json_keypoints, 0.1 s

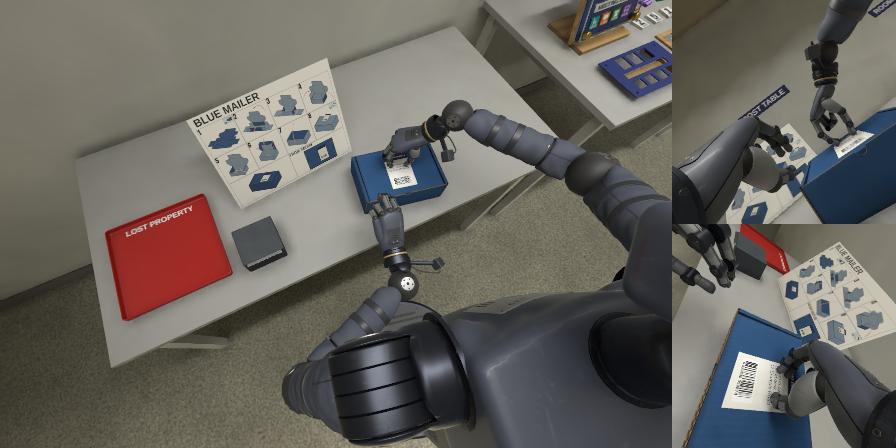R 584 -33 99, 0 0 -100, 31 95 0, 29, tips 15 25 125, 23 69 126, 6 69 125, -10 40 65, -22 40 59. L 442 64 142, 86 3 -50, -50 6 -86, 19, tips 15 -30 124, 24 -63 125, 7 -64 125, -10 -40 66, -21 -39 60. Base. Camera 116 264 880, 37 -8 -92, -22 -98 -1
{"right": {"points": [583.3, -33.0, 219.3, 576.2, -55.9, 99.1, 591.5, -9.2, 99.4], "thumb": [14.9, 24.8, 124.5], "index": [23.5, 68.9, 125.5], "middle": [6.3, 68.8, 125.1], "ring": [-9.9, 40.0, 65.4], "little": [-21.6, 39.6, 58.7]}, "left": {"points": [337.8, 60.9, 202.7, 431.8, 65.6, 125.7, 451.3, 63.4, 159.3], "thumb": [14.9, -29.5, 124.2], "index": [23.7, -63.3, 125.3], "middle": [6.6, -63.7, 125.1], "ring": [-10.0, -40.3, 65.5], "little": [-21.3, -38.8, 59.5]}, "base": [0.0, 0.0, 0.000]}

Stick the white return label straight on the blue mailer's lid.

{"right": {"points": [584.5, -32.9, 216.5, 576.6, -56.7, 96.5, 592.1, -9.0, 96.5], "thumb": [14.9, 24.2, 124.8], "index": [23.5, 69.4, 125.6], "middle": [6.3, 69.6, 125.6], "ring": [-9.9, 40.1, 65.8], "little": [-21.4, 39.6, 58.8]}, "left": {"points": [335.9, 103.9, 209.7, 429.9, 109.0, 132.8, 449.5, 106.8, 166.5], "thumb": [14.8, -29.2, 123.9], "index": [23.7, -63.5, 125.3], "middle": [6.6, -63.8, 125.1], "ring": [-10.1, -40.3, 65.3], "little": [-20.9, -38.8, 59.5]}}
